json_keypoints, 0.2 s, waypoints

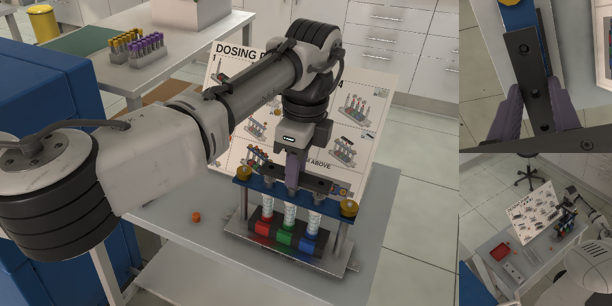R 633 -452 170, -1 0 -100, 100 3 -1, 27. Base. Camera 167 -597 579, 68 41 -61, 50 -86 -1
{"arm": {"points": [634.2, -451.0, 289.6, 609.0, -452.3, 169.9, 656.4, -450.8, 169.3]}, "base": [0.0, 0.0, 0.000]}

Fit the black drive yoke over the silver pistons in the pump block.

{"arm": {"points": [634.3, -450.9, 288.9, 613.5, -452.1, 169.2, 652.0, -450.9, 168.7]}}
